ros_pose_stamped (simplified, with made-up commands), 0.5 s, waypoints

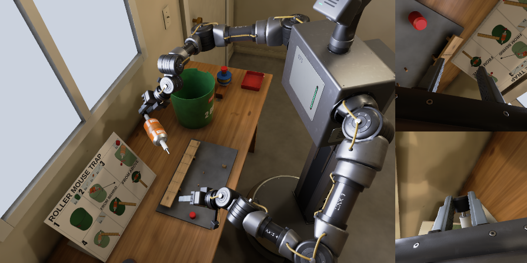R 725 -234 254, 69 -12 -72, -72 -26 -64, 25. L 598 176 143, 67 -43 -60, 69 6 72, 55. Base. Camera 571 702 1158, -5 -65 -76, -98 16 -7
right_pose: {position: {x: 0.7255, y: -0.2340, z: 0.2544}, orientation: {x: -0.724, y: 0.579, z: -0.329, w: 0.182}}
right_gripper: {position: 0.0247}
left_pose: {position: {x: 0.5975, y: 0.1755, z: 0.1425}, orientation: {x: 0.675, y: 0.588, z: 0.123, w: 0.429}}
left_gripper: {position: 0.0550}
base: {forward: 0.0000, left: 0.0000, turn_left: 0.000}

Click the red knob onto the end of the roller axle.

right_pose: {position: {x: 0.7253, y: -0.2340, z: 0.2547}, orientation: {x: -0.723, y: 0.579, z: -0.328, w: 0.183}}
right_gripper: {position: 0.0000}
left_pose: {position: {x: 0.5958, y: 0.2248, z: 0.0985}, orientation: {x: 0.688, y: 0.660, z: -0.113, w: 0.281}}
